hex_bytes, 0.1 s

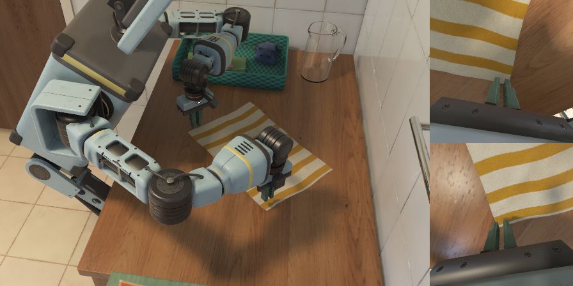R 152 976 790, 0 100 1, 84 0 54, 10. L -61 976 1099, 1 100 0, -84 1 -55, 10. Base. Camera 1021, 0 70 72, 100 0 0

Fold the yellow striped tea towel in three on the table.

82C7DE79F7FF7FE966B7288F6FB79D808800969B67800800800
